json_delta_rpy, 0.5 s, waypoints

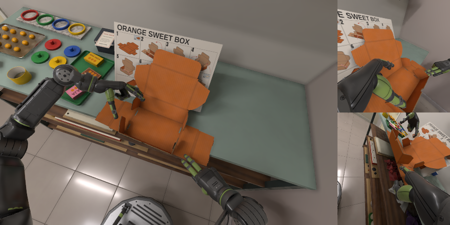R 412 -93 860, 5 7 -100, 44 89 8, 58, tips 24 75 101, 27 144 97, 4 153 102, -10 37 59, -21 38 54. L 497 268 986, -24 -72 -65, -94 34 -4, 96, tips 15 12 123, 24 -106 124, 7 -106 126, -10 -41 66, -22 -39 60. Base. Camera 299 24 1510, 43 18 -89, 49 -87 6

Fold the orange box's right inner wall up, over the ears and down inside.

{"right": {"position": {"x": 0.2, "y": -0.1, "z": -0.2}, "thumb": {"thumb_x": 0.0, "thumb_y": 0.1, "thumb_z": 0.8}, "index": {"index_x": -0.5, "index_y": 0.7, "index_z": -0.7}, "middle": {"middle_x": 0.0, "middle_y": -0.3, "middle_z": 0.2}, "ring": {"ring_x": -0.3, "ring_y": 0.5, "ring_z": 0.1}, "little": {"little_x": 0.4, "little_y": 0.2, "little_z": 0.3}}, "left": {"position": {"x": 3.1, "y": 11.9, "z": -13.2}, "rotation": {"roll": -18.7, "pitch": 4.5, "yaw": 6.2}, "thumb": {"thumb_x": 0.1, "thumb_y": -0.3, "thumb_z": 0.5}, "index": {"index_x": 0.0, "index_y": 0.4, "index_z": 0.4}, "middle": {"middle_x": 0.0, "middle_y": -0.2, "middle_z": 0.0}, "ring": {"ring_x": 0.0, "ring_y": 0.0, "ring_z": -0.1}, "little": {"little_x": 0.4, "little_y": 0.0, "little_z": -0.6}}, "base": {"forward": 0.0, "left": -0.1, "turn_left": 0.0}}
